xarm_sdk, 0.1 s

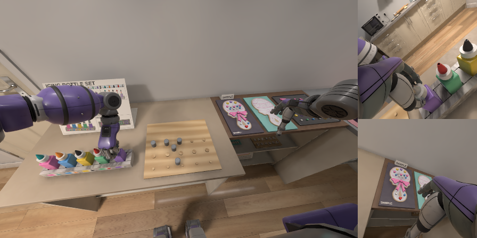R 332 -450 1062, 0 0 -100, 88 -48 0, 96, tips 15 -12 123, 21 106 124, 4 106 125, -13 107 122. L 375 231 940, 0 -1 -100, 98 -20 0, 26, tips 15 -26 124, 24 -68 125, 6 -67 125, -10 -43 56. Base. Camera 85 -12 1429, 65 -10 -75, -15 -99 0
right.set_servo_cartesian([332.3, -449.7, 1061.8, -179.8, -0.1, 61.2])
right.set_gripper_position(850)
right.move_thumb(15.0, -12.1, 123.1)
right.move_index(21.1, 105.7, 124.2)
right.move_middle(4.0, 106.3, 125.3)
right.move_ring(-12.5, 106.7, 121.6)
left.set_servo_cartesian([375.0, 231.3, 940.3, -180.0, 0.5, 78.4])
left.set_gripper_position(234)
left.move_thumb(14.6, -26.3, 124.3)
left.move_index(23.7, -68.1, 125.0)
left.move_middle(6.1, -67.2, 125.2)
left.move_ring(-10.0, -43.1, 55.7)
base.move(0.0, 0.0, 0.0)

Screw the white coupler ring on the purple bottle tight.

right.set_servo_cartesian([332.2, -449.8, 1061.9, -179.8, -0.1, 61.2])
right.move_thumb(14.9, -12.0, 123.1)
left.set_servo_cartesian([375.0, 231.4, 940.3, -180.0, 0.2, 79.4])
left.set_gripper_position(100)
left.move_thumb(15.1, -31.8, 123.3)
left.move_index(23.7, -65.7, 124.5)
left.move_middle(6.1, -64.2, 124.7)
